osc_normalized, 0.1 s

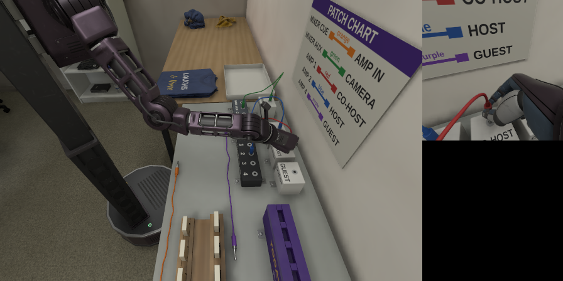R 447 -602 128, 69 16 -71, 24 -97 1, 3, tips 13 27 104, 13 48 105, 6 37 53, -9 35 47, -18 35 43. Base. Camera -52 -793 630, 43 54 -72, 75 -66 -4

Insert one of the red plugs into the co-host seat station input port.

[-0.001, 0.001, -0.030, 0.000, 0.000, 0.000, 1.00, 0.000, 0.006, -0.003, 0.000, -0.006, -0.003, 0.000, 0.000, 0.000, 0.000, 0.000, 0.000, 0.000, 0.000, 0.000, 0.000, 0.000, 0.000]
